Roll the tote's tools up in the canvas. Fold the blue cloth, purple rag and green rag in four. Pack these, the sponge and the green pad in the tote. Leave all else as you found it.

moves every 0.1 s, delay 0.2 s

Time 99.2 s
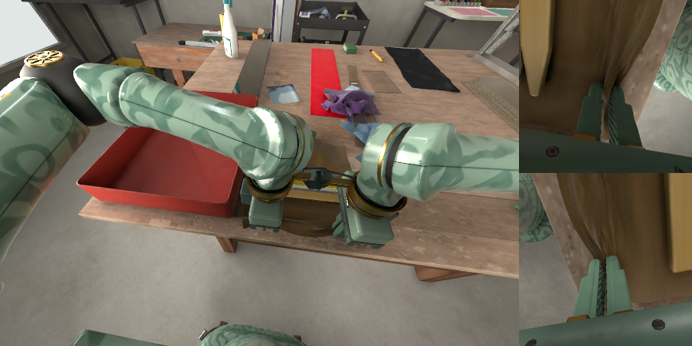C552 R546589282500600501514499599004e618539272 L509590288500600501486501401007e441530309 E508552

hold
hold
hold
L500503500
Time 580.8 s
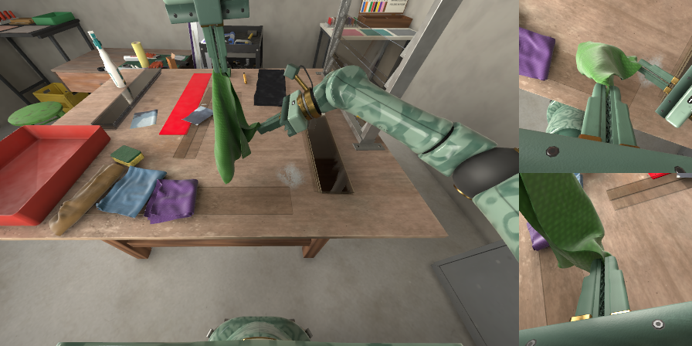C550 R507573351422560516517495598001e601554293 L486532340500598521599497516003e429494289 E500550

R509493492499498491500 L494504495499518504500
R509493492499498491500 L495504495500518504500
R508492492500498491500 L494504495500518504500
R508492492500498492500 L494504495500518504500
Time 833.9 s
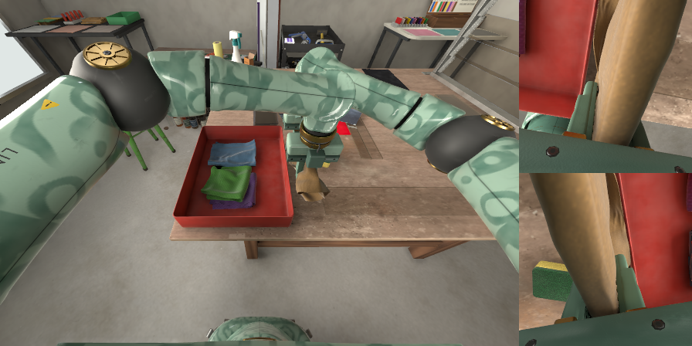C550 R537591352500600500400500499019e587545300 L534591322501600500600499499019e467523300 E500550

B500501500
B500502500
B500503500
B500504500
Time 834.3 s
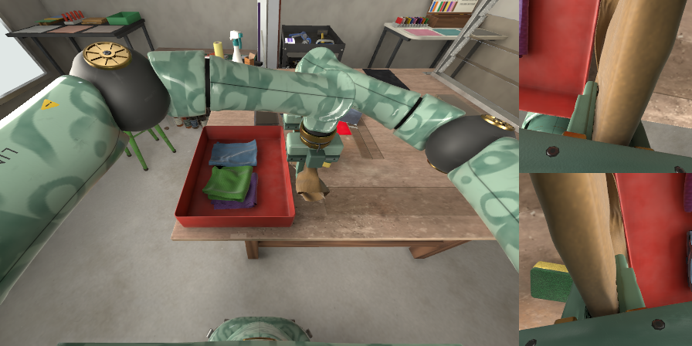C550 R537591352500600500400500499019e586545300 L534591322501600500600499499019e466523300 E500550

B500506500
B500508500
B500509500
B500510500
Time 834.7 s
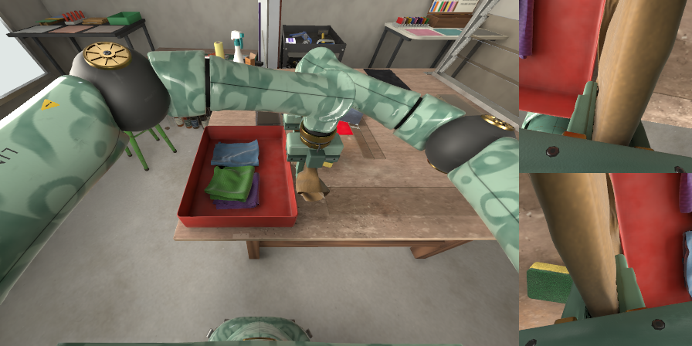C550 R537591352500600500400500499019e587545300 L534591322501600500600499499019e466523300 E500550

B501510500
B501510500
B500511500
L499499499 B500511500
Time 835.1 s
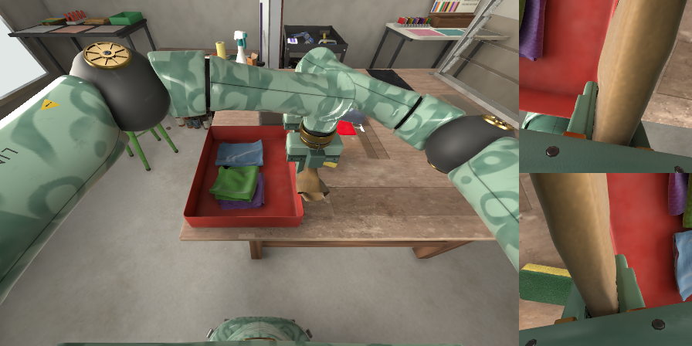C550 R537591352500600500400500499019e587545300 L534591322501600500600499499019e467523300 E500550

B500510500
B500509500
B500508500
B500506500
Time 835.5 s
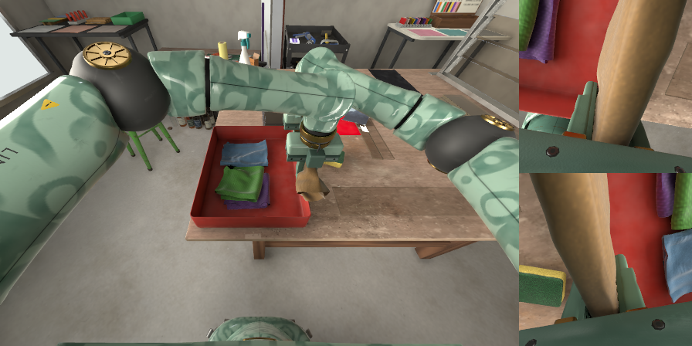C550 R537591352500600500400500499019e587545300 L535591322501600500600499499019e467523300 E500550

B500505500
B500504500
hold
B500501500
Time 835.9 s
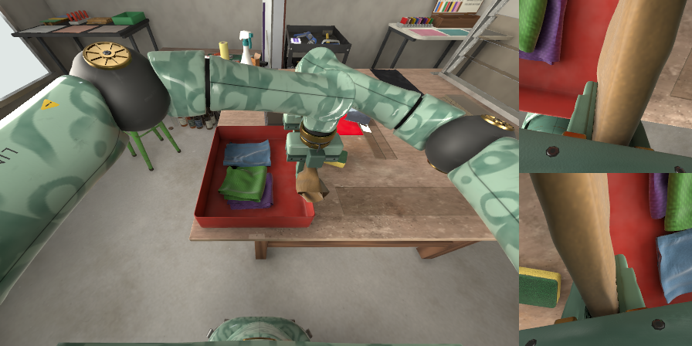C550 R537591352500600500400500499019e587545300 L534591322501600500600499499019e466523300 E500550

B500503500
B500505500
B500507500
B500509500
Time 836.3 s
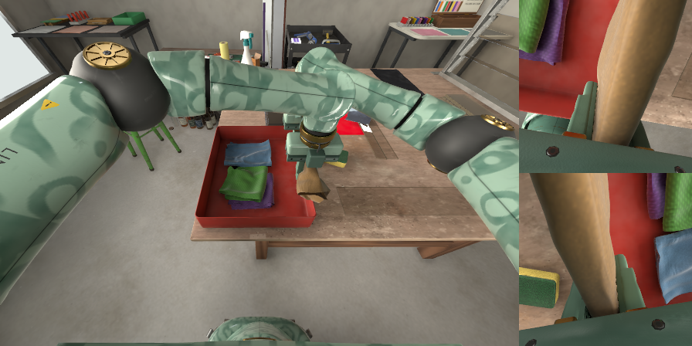C550 R536591352500600500400500499019e587545300 L534591322501600500600499499019e466523300 E500550

B500510499
B501509500
B501508500
B500506500
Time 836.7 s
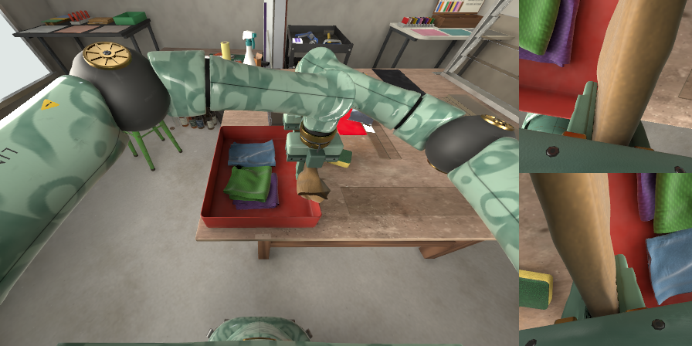C550 R537591352500600500400500499019e587545300 L534591322501600500600499499019e467523300 E500550

hold
hold
hold
hold
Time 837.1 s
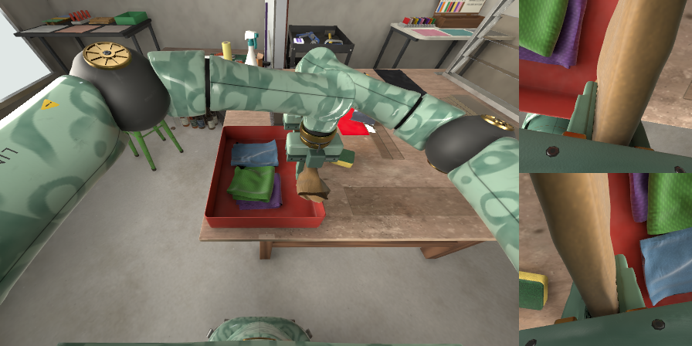C550 R537591352500600500400500500019e587545301 L535591322501600500600499499019e467523300 E500550

hold
hold
hold
R500499499 L500499499500500500500
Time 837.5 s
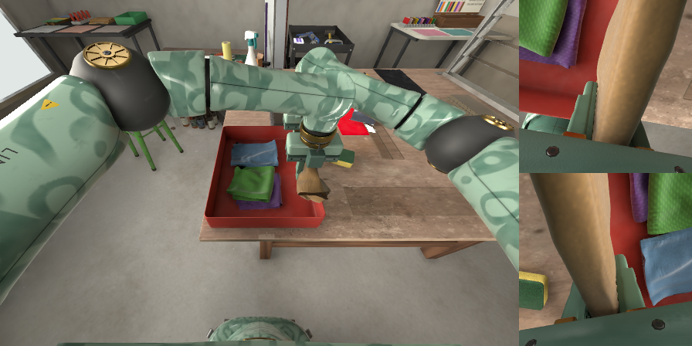C550 R537591352500600500400500499019e587545300 L534591322501600500600499499019e466523300 E500550

R498500500 L498500500
R496501500 L496501500
R493503501 L492503501
R490504501 L489504501
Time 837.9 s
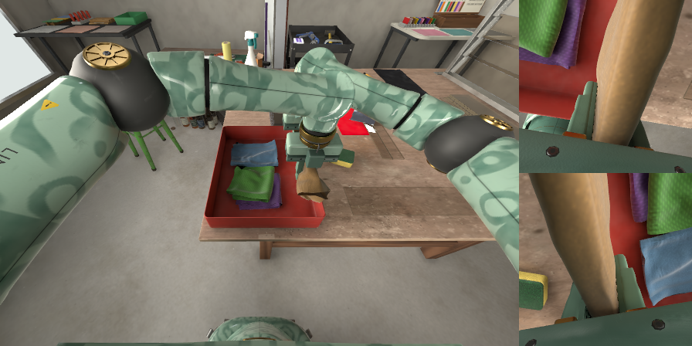C550 R536591352500600500400500499019e586545301 L534591322501600500600499499019e466523300 E500550

R488505501 L487505501
R488506502 L487506501
R488506502 L487506502
R488506502 L487505502
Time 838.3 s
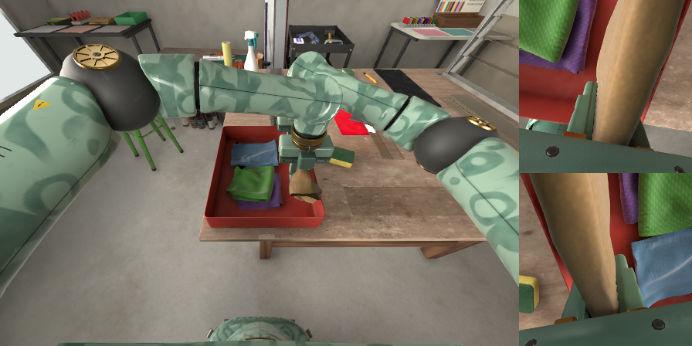C550 R531594353501600499400501499019e581546302 L529594323501600501600499499019e461524301 E500550

R487505502 L487505502
R487505502 L487505501
R488506502 L488506501
R489508501 L489507501
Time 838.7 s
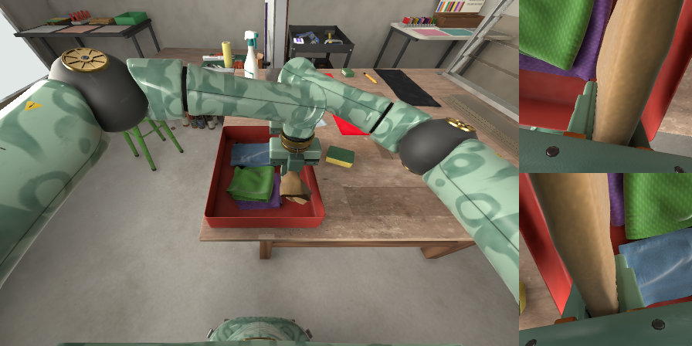C550 R527596354501600499400501499019e577547302 L525596324501600500600499499019e458525302 E500550

R491510501 L490509501
R494511501 L493511501
R496512500 L496512500
R498513500 L498513499
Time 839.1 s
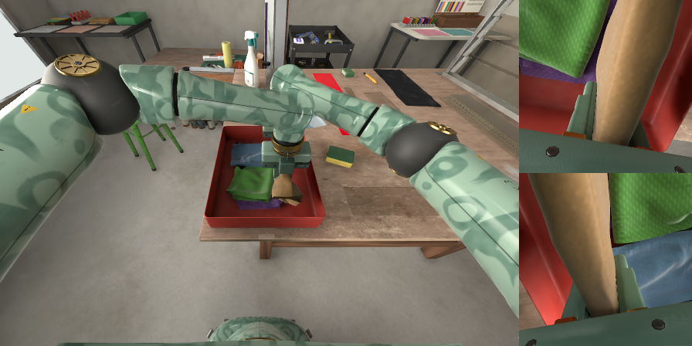C550 R522600354501600499400501499019e572549302 L520600324501600500600499499019e453527303 E500550

R501513499 L500512499
R504512500 L503512500
R508510499 L507510499
R511508499 L510508499
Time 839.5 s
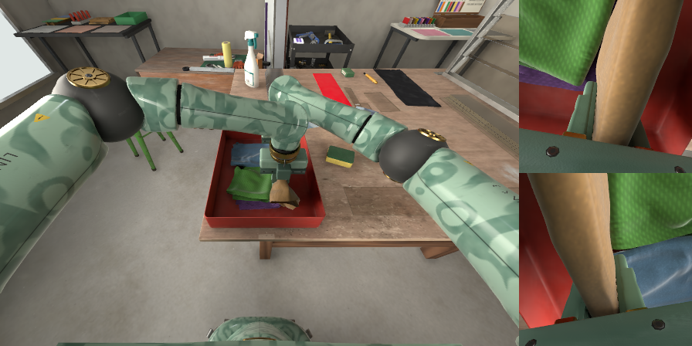C550 R522606354501600499400501499019e571553302 L520606324501600500600499499019e454531303 E500550

R512507499 L512507499
R513506500 L512506500
R513507500500500499500 L512506500501499499500
R513507499500500497500 L512507499501499497500
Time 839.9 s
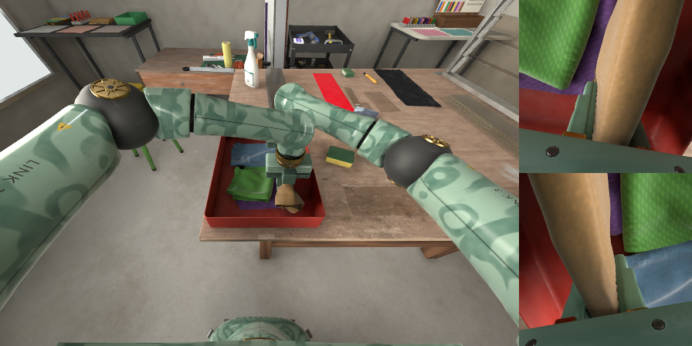C550 R526610354500600500400500500019e574555301 L524609324501600500600499499019e457533303 E500550

R512508499500500496500 L512508499500499496500
R512508500500500495500 L512508499500499494500
R512509500500500493500 L512509500500499493500
R511510500501500491500 L511510500500499491500
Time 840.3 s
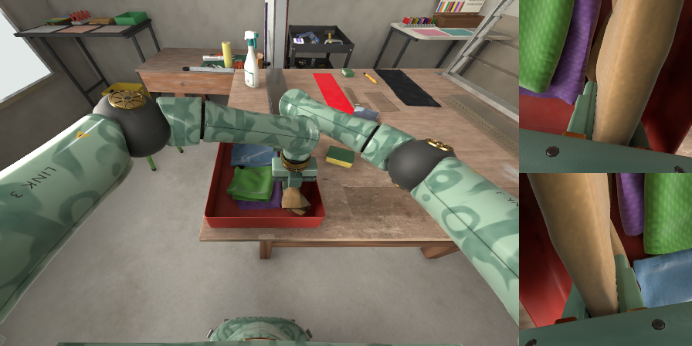C550 R531613354504600499400504500019e577556300 L529613324505600500600495499019e461537302 E500550

R509509499500499490500 L509509499500499490500
R507507499500499491500 L507507499500500490500
R504503500500500493500 L504504499500499493500
R502501500 L502501500
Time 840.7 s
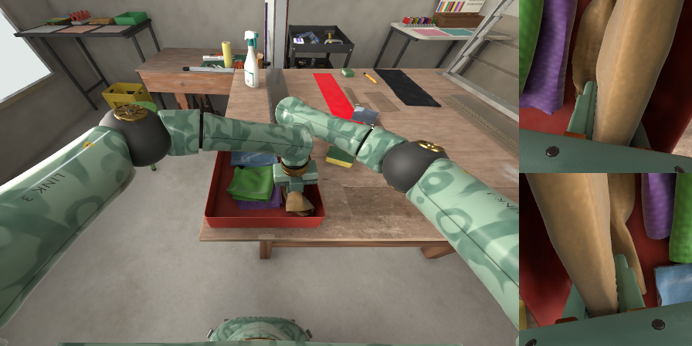C550 R536617354517599499401517499019e574557300 L533617324517599500599483499019e459542302 E500550

hold
hold
L500499499
hold
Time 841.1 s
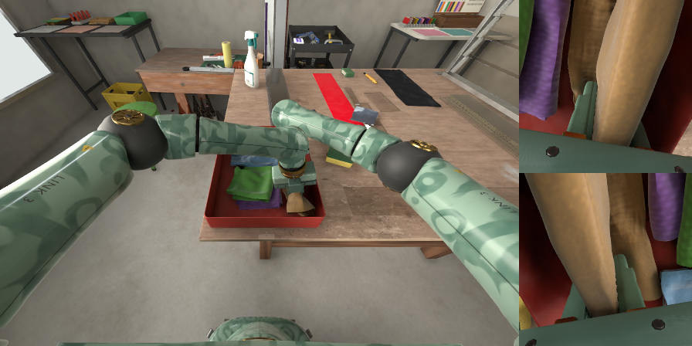C550 R536618354521598499402521500019e572557301 L534618324521598501598479499019e456544303 E500550

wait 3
L500499499500500499500
R500500499501500499500 L500500499500500498500
R500501499501500498500 L500502499500500498500
R500501499500500497500 L500502499500500498500
R500501500500499497500 L500501499500499497500
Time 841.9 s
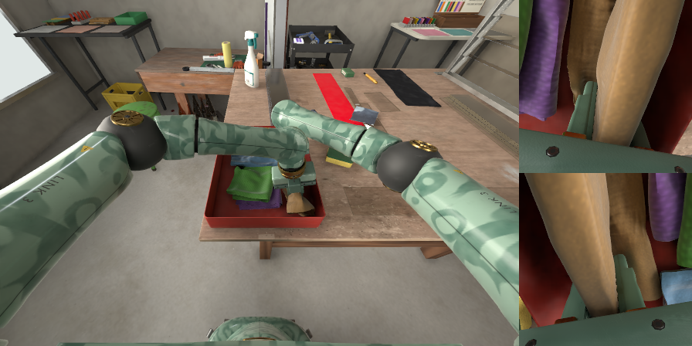C550 R536618354522597499403522500019e572557301 L534619324523597500597477499019e455545303 E500550

R499501500 L500501499500499497500
R500501499501500498500 L500502499500500498500
R501502499500500497500 L500502499500500498500
R500499500500500500500 L500499500500500500500
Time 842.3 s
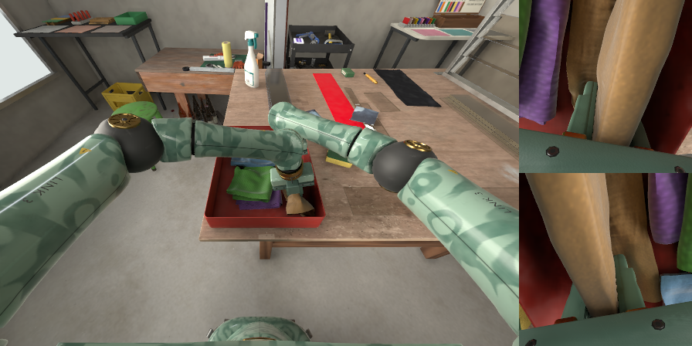C550 R536619355525597500403525499019e570558301 L534619324526597501597474500019e454546303 E500550

hold
hold
R500500499
L499499499
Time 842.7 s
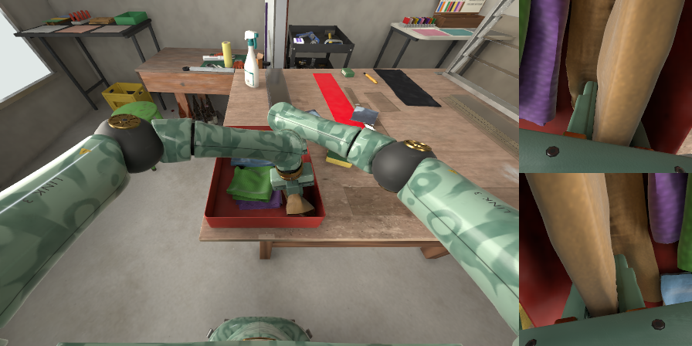C550 R536619355526597500403526500019e570557301 L534619324526596501596474499019e454546303 E500550

hold
R501499499500500500510 L500499499500500500510
R500499499500500499503 L500499499500500500506
hold
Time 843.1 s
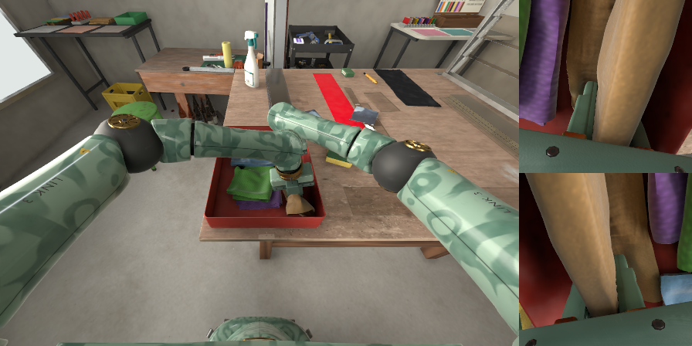C550 R536619355526597500403526500020e570558301 L534619324526596501596474499019e454546303 E500550

L499499500
hold
hold
hold
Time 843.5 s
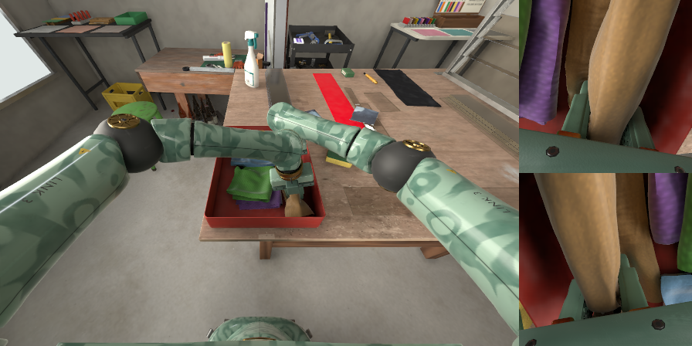C550 R536619354527596500404527500022e569557301 L534619324526596501596474499025e454546303 E500550

hold
hold
hold
hold
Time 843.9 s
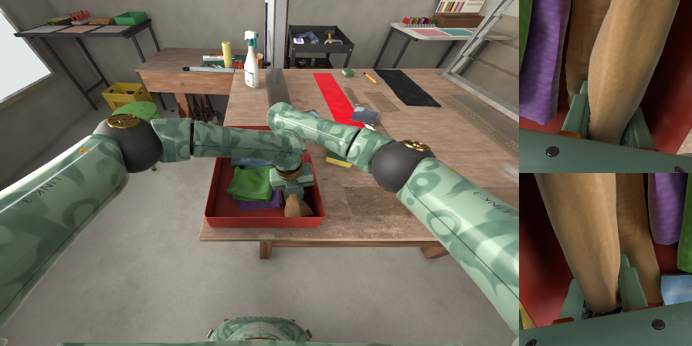C550 R536619354527596500404527500022e569557301 L534619324526596501596474499025e453546303 E500550

hold
hold
hold
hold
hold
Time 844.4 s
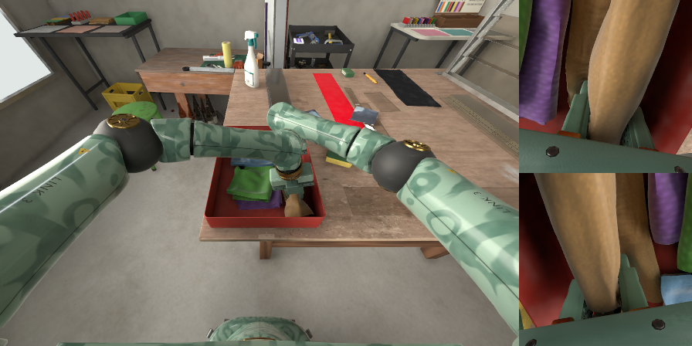C550 R536619354527596500404527500022e569557301 L534619324526596501596474499025e453546303 E500550

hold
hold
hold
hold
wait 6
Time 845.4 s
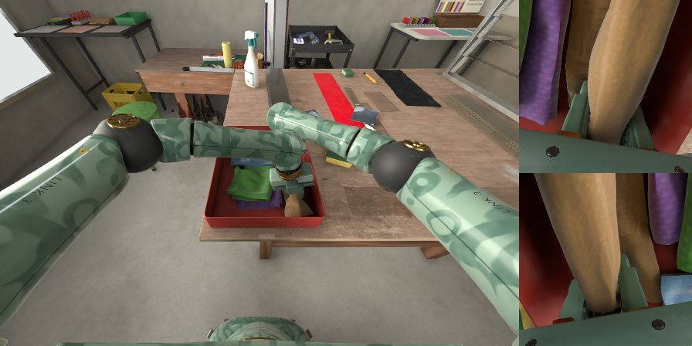C550 R536619354527596500404527500022e569557301 L534619324526596501596474499025e453546303 E500550

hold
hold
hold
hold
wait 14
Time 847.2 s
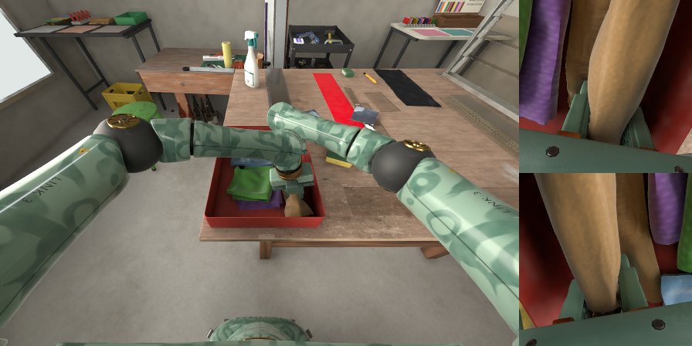C550 R536619354527596500404527500022e569557301 L534619324526596501596474499025e453546303 E500550

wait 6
R500499500500500500504 L500499500500500500504
hold
L500498499
hold
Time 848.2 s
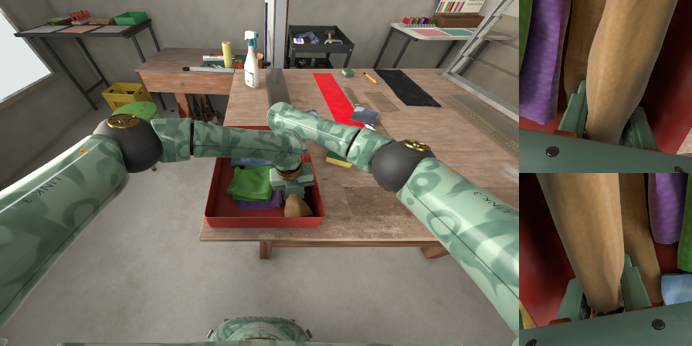C550 R536619355527596500404527500026e569557301 L534619324526596501596474499029e453546303 E500550

hold
hold
hold
hold
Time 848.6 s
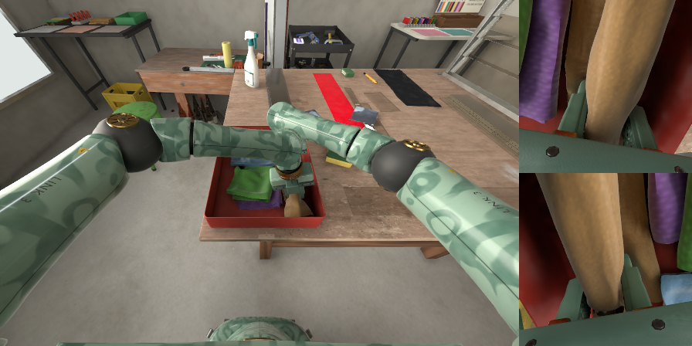C550 R536619355527596500404527500026e569557301 L534619324526596501596474499029e453546303 E500550

hold
hold
hold
hold
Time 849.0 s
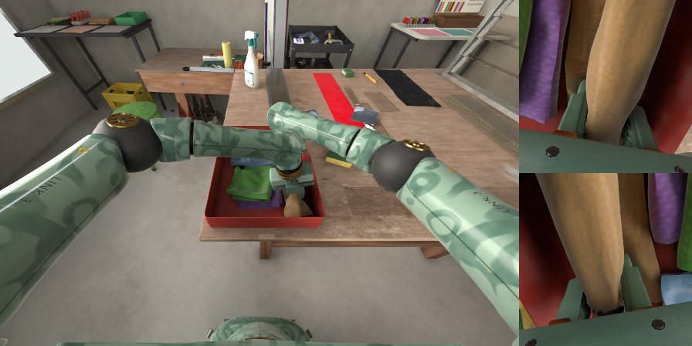C550 R536619355527596500404527499026e569557301 L534619324526596501596474499029e453546303 E500550

hold
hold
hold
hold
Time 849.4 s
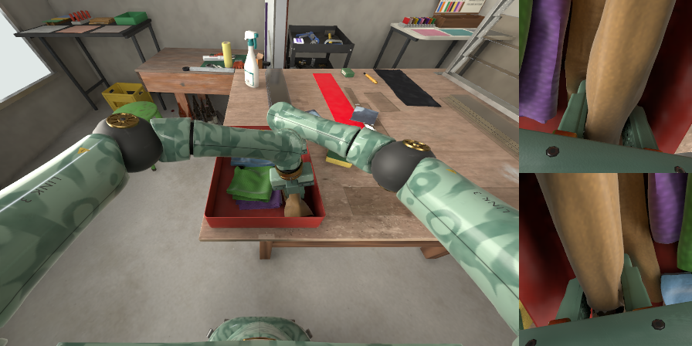C550 R536619355527596500404527500026e569557301 L534619324526596501596474499029e453546303 E500550

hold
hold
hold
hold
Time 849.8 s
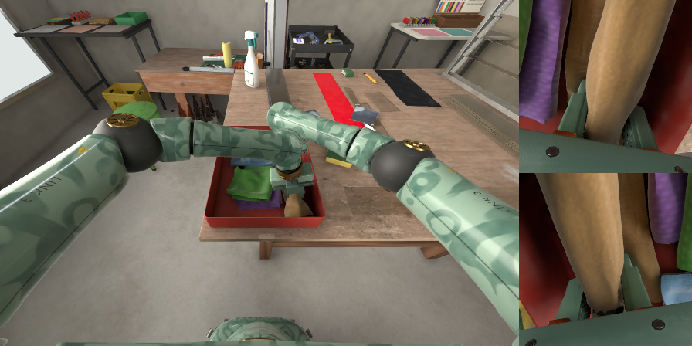C550 R536619355527596500404527500026e569557301 L534619324526596501596474499029e453546303 E500550

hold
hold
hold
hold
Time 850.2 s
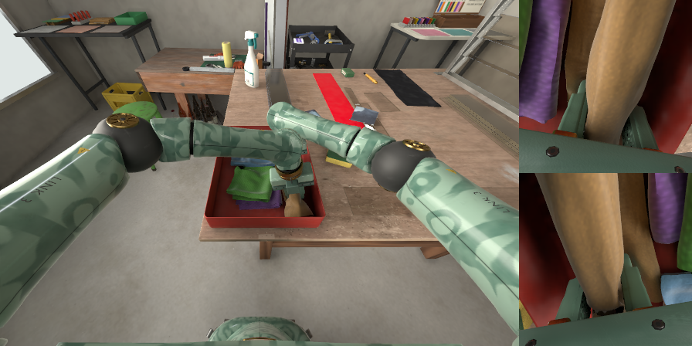C550 R536619355527596500404527500026e569557301 L534619324526596501596474499029e453546303 E500550

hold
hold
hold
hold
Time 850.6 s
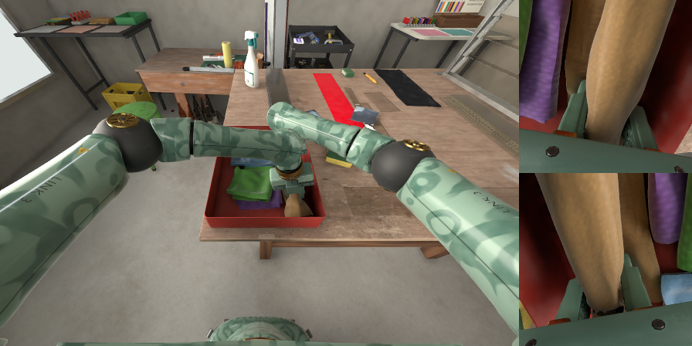C550 R536619355527596500404527500026e569557301 L534619324526596501596474499029e453546303 E500550

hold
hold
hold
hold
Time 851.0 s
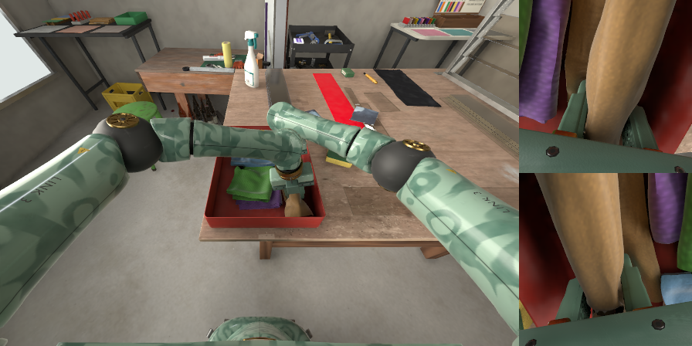C550 R536619355527596500404527500026e569557301 L534619324526596501596474499029e453546303 E500550

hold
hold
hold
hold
